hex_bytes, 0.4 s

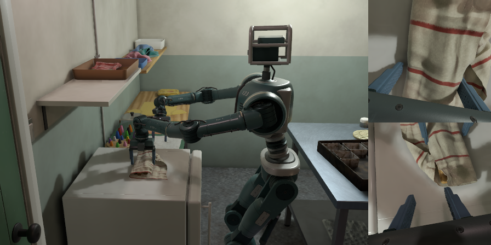R -131 692 1785, -2 84 -53, -100 0 2, 54. L -204 750 1625, 1 100 0, 100 -1 -4, 95. Base. Camera 773, 0 32 95, 100 0 0

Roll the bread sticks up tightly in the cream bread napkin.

85C80B8338037478038257D481A59C800800800310800800800
